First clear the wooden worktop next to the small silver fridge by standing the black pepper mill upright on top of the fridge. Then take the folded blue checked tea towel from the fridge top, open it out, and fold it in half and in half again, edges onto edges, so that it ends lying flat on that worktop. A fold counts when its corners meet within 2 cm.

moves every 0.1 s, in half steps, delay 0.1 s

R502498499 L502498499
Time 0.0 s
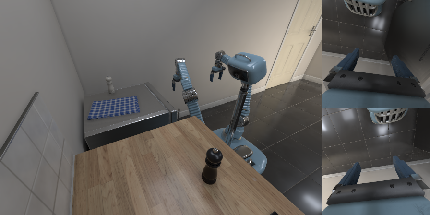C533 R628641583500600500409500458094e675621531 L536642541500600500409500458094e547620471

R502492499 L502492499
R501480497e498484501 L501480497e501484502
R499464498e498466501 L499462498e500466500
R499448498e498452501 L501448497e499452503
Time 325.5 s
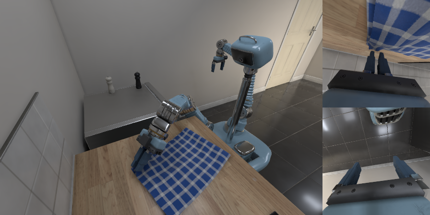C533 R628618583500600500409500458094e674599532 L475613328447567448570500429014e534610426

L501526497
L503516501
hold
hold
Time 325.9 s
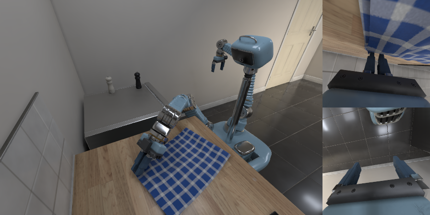C533 R628618583500600500409500458094e674599532 L475617328446565447570500429013e534609428

L501504497
L501490497
L500474500502498499509
L501460506502494499500
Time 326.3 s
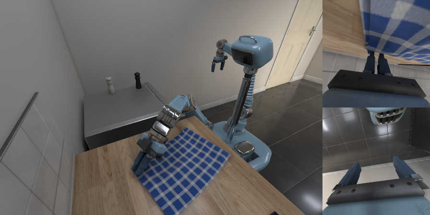C533 R628618583500600500409500458094e674599532 L475616328446566447570500429014e534609427

L501454518500490500530
L500466532500480500500
L500480544498470501540
L501488550498466501534
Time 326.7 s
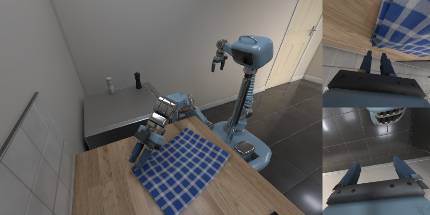C533 R628618583500600500409500458094e674599532 L475610332452566443577500436035e534609428

L502490547498468501528
L500492537498476501500
L501494525498482501500
L503494512
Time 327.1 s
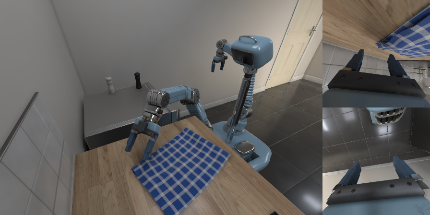C533 R628618583500600500409500458094e674599532 L474609340463565433587500452070e540602438

L503496505
hold
hold
hold
L501500481502504499471
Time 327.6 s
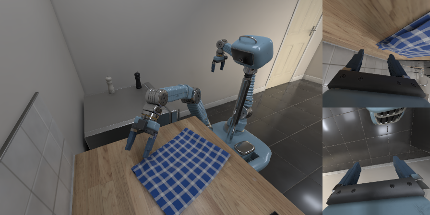C533 R628618583500600500409500458094e674599532 L475608342465564432589500454070e542601438

L498504464502510499460
L496510449500514500460
L497512446498514501460
L499518459498510501466
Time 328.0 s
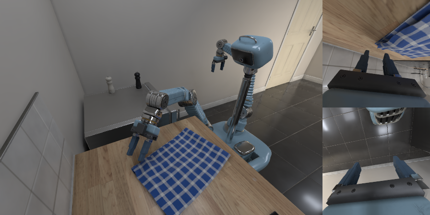C533 R628618583500600500409500458094e674599532 L474610336462565435586500449034e535605435

L499526478
L499528494
L496524500500502500500
L490520503
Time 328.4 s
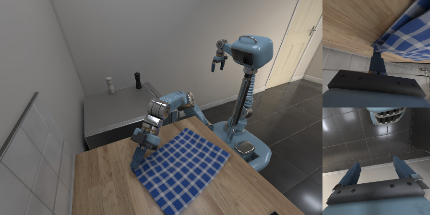C533 R628618583500600500409500458094e674599532 L473615331459565436584500446000e533607433

L488514503
hold
hold
hold
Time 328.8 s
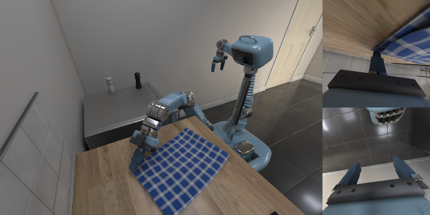C533 R628618583500600500409500458094e674599532 L472617331458564436584500445000e533607434

L497504499
L497494499
L498482501503500501532
L505468509501498502500
L514458517498496501540
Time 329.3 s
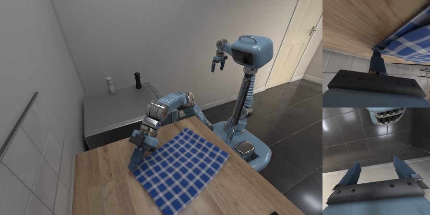C533 R628618583500600500409500458094e674599532 L471616331458565436583500445005e532608433

L516454523497494502540
L516460520498494501527
L511474515
hold
